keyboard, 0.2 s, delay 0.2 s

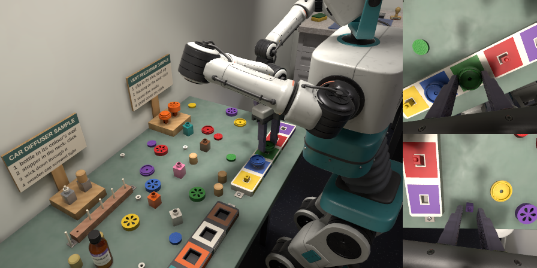R 207 681 1099, 0 100 0, -77 0 64, 30. L 198 682 889, 0 100 0, 77 0 64, 49. Base. Camera 1538, -3 58 82, 100 5 0

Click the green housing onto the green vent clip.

L> a1 f7 x10
